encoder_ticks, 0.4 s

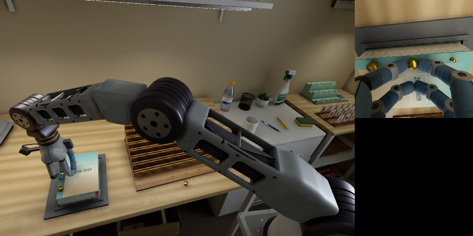R joints 26 62 51 -4 74 60, 936 -332 871, -13 -1 -99, 10 -100 -1, 12, tips 18 -15 144, 18 12 144, -18 6 142, -18 -6 142. Torso joints 387. Base. Camera 693 164 1458, -19 -79 -58, -98 16 10
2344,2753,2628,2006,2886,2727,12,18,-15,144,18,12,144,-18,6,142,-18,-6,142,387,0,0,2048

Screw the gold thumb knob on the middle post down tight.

2343,2752,2629,2006,2886,2727,25,18,-22,147,18,19,147,-18,8,147,-18,-7,147,387,0,0,2048
